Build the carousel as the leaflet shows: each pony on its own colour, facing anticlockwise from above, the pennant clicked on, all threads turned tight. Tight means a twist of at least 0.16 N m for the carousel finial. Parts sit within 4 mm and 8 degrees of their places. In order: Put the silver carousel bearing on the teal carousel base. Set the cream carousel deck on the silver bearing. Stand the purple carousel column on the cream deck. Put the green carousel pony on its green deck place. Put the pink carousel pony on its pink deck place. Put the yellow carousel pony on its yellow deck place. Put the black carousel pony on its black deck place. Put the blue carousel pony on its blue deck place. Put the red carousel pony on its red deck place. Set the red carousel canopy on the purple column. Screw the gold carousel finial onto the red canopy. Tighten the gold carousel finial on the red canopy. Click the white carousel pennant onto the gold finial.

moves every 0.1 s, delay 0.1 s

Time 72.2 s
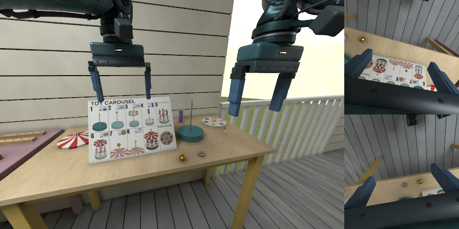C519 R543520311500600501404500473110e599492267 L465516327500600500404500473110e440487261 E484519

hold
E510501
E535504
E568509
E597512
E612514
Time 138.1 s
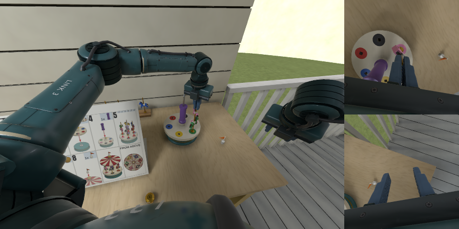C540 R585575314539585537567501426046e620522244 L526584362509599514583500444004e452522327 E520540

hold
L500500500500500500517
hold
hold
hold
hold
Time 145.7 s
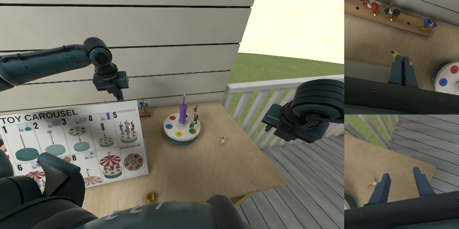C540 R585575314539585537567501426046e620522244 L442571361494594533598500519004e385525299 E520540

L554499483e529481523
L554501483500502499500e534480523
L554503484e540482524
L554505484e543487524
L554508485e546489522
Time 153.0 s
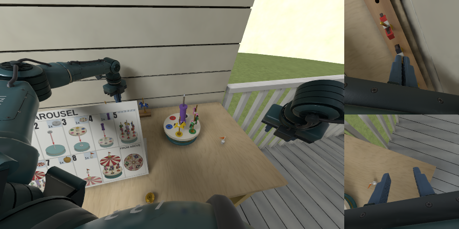C540 R585575314539585537567501426046e620522244 L419596393485599508547500588003e405530317 E520540

L508477498500491500500
L515473496500483500500
L522475494500475500500e514486506
L527481493499470500500
L530486493499468500500
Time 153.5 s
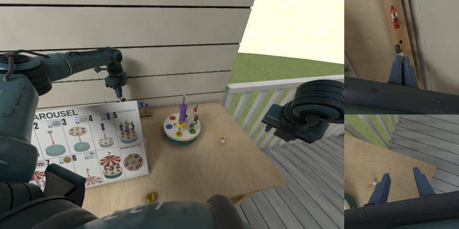C540 R585575314539585537567501426046e620522244 L425585391484599505524499597003e408525318 E520540

L530489493500468500500
L531491493500468500500
L533492493500468500500e522494508
L534494494500468500500e523493507
L535494493500468500500e522496507
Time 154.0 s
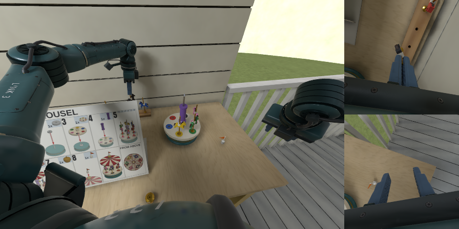C540 R585575314539585537567501426046e620522244 L442578387484599494464500593003e419522323 E520540

L537496493500468500500
L539498493500467500500
L541499493500467500500
L543500492500468500500
L546500492500468500500
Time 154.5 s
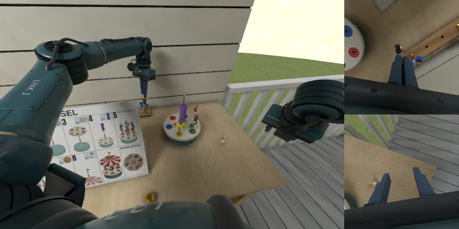C540 R585575314539585537567501426046e620522244 L463576383491599486417500556003e431522326 E520540

L547501492500468500500e525499502
L549502492500468500500e526498500
L550502493500468500500
L550502492500468500500
L549502492500467500500
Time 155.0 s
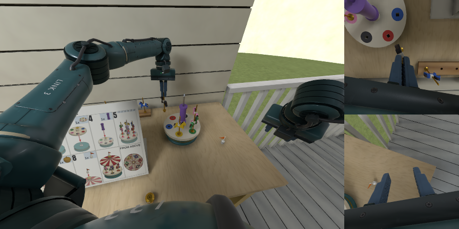C540 R585575314539585537567501426046e620522244 L489577379500598483400500498003e446522327 E520540

L546501494501468499500
L541501495501470499500
L531502496500477500500e519499497
L519501498500486500500
L509500499500493500500
